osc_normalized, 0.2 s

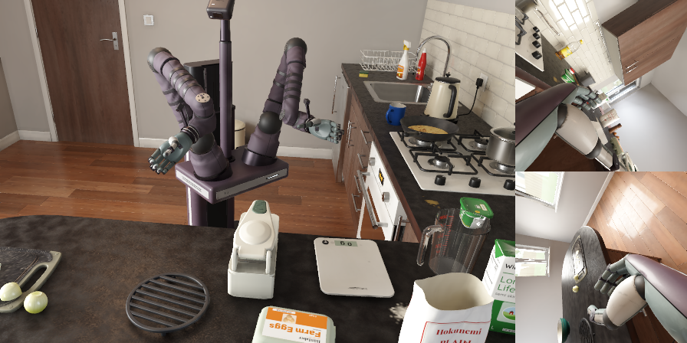R 386 -538 306, 72 -69 3, -52 -57 -63, 31, tips 15 20 139, 21 65 140, 4 67 140, -12 68 136, -27 70 121. L 529 -3 332, 47 -86 17, -87 -49 -4, 114, tips 15 24 137, 21 -109 141, 4 -109 141, -13 -110 136, -28 -111 118. Camera 1437 -1047 816, -69 58 -43, 64 77 3

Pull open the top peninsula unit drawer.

[0.081, -0.008, -0.147, 0.157, -0.020, -0.145, 0.39, 0.000, 0.000, 0.000, 0.000, 0.000, 0.000, 0.000, 0.000, 0.000, 0.000, 0.000, 0.000, 0.000, 0.000, 0.000, 0.000, 0.000, 0.000, 0.000, 0.000, 0.000, -1.00, 0.000, 0.000, 0.000, 0.000, 0.000, 0.000, 0.000, 0.000, 0.000, 0.000, 0.000, 0.000, 0.000, 0.000, 0.000]
